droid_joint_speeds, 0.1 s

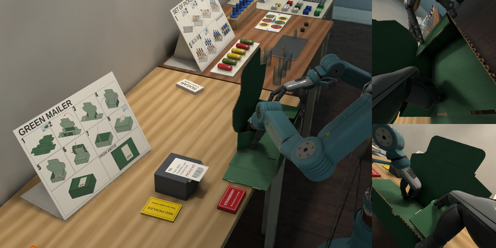R joints 4 13 -32 127 8 -67 28, 395 -31 936, 13 36 -92, 94 24 23, 96, tips 16 -9 122, 21 104 125, 4 107 125. L joints 43 40 -62 102 46 -51 -9, 468 124 869, 16 10 -98, -49 87 0, 0, tips 18 -37 125, 20 -50 123, 4 -48 122. Torso joints 372. Base. Camera 68 1526 1912, 35 -75 -55, -91 -42 0

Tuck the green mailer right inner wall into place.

[0.38, -0.12, -0.08, -0.17, 0.08, -0.85, 0.31, 0.07, -0.010, 0.064, 0.028, -0.001, -0.059, 0.010, 0.002, -0.040, -0.003, 0.01, 0.00, 0.00, 0.00, 0.01, -0.01, 0.00, 1.00, 0.000, 0.000, 0.000, 0.000, 0.000, 0.000, 0.000, 0.000, 0.000, -0.005, 0.000, 0.000, 0.00]
